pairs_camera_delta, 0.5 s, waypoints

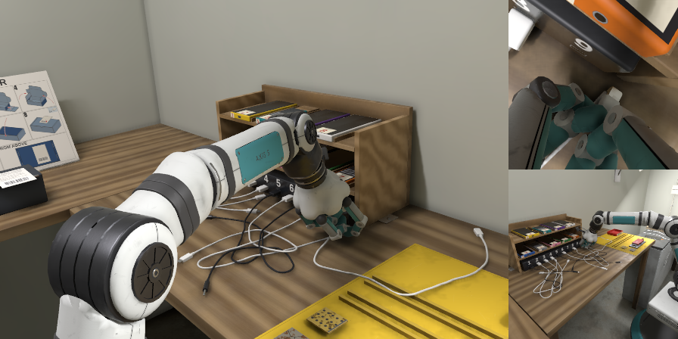R 164 119 962, 42 70 57, 38 44 -81, 13, tips 0 -8 132, -20 7 91, 9 19 134, 14 1 116, 11 -10 115. Base. Camera 459, -7 -94 -34

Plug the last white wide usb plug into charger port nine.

position x=-1 y=+0 z=+0 rotation rx=-0.1 ry=+0.0 rz=+0.1 grip=-13 thumb thumb_x=+0 thumb_y=+8 thumb_z=-6 index index_x=+0 index_y=+0 index_z=+3 middle middle_x=-1 middle_y=-3 middle_z=-2 ring ring_x=+0 ring_y=-2 ring_z=-2 little little_x=+1 little_y=+2 little_z=-1 | base forward=+0 left=+0 turn_left=+0.0
